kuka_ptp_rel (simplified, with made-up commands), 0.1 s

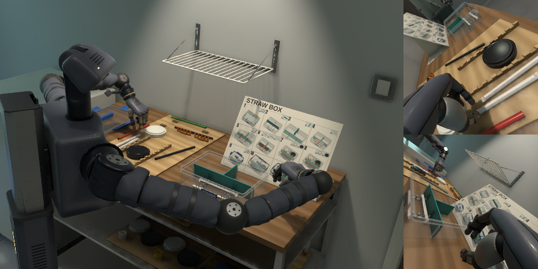R joints 71 37 -51 47 125 -82 -78, 657 -227 916, 9 49 -87, 14 86 50, 26, tips 15 26 124, 24 67 125, 6 67 125, -10 40 66, -22 39 59. L joints 110 91 -115 87 125 -73 -75, 423 497 853, 0 0 -100, -45 89 0, 5, tips 15 -32 124, 15 -61 126, 6 -43 74, -10 -40 66, -21 -39 60. Torso joints 579. Base. Camera -247 -1222 1705, 46 78 -43, 87 -48 6

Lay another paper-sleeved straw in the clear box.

R: PTP_REL {A1 0.04, A2 -0.08, A3 -0.01, A4 -0.20, A5 -0.01, A6 -0.07, A7 -0.08}
R: GRIP(26.4)
L: PTP_REL {A1 -0.70, A2 -0.67, A3 -0.49, A4 -0.66, A5 0.59, A6 0.90, A7 -0.75}
L: GRIP(4.8)
